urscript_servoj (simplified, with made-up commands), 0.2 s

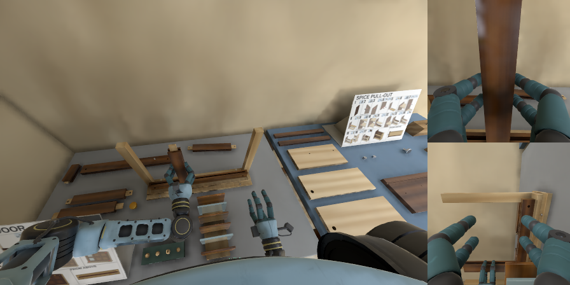R joints -43 42 -39 114 -113 -63 -52, 289 -207 899, 100 -1 0, 0 0 -100, 67, tips 19 -41 131, 19 41 131, -19 42 131, -19 -41 131. L joints 38 33 -103 109 123 92 18, 443 79 944, 100 0 0, 0 -100 0, 36, tips 19 25 130, 19 -27 131, -19 -27 131, -19 25 130. Torso joints 772. Base. Camera 126 -13 1467, 63 -10 -77, -16 -99 0
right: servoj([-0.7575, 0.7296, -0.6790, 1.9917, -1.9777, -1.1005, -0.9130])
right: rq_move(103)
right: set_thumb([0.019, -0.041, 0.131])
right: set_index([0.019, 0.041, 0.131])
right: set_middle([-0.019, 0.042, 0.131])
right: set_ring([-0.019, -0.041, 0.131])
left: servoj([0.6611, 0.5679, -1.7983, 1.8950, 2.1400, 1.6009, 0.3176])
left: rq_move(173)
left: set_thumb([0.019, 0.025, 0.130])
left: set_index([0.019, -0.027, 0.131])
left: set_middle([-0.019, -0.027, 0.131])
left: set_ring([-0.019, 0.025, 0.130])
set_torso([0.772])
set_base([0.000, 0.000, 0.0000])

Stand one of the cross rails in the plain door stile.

right: servoj([-0.7694, 0.7085, -0.6558, 2.0260, -1.9313, -1.0885, -0.9631])
right: rq_move(72)
right: set_thumb([0.019, -0.048, 0.131])
right: set_index([0.019, 0.048, 0.131])
right: set_middle([-0.019, 0.049, 0.131])
right: set_ring([-0.019, -0.048, 0.131])
left: servoj([0.6594, 0.5665, -1.7995, 1.8930, 2.1361, 1.6026, 0.3202])
left: rq_move(204)
left: set_thumb([0.019, 0.021, 0.129])
left: set_index([0.019, -0.020, 0.129])
left: set_middle([-0.019, -0.020, 0.129])
left: set_ring([-0.019, 0.018, 0.128])
set_base([0.000, 0.000, -0.0001])
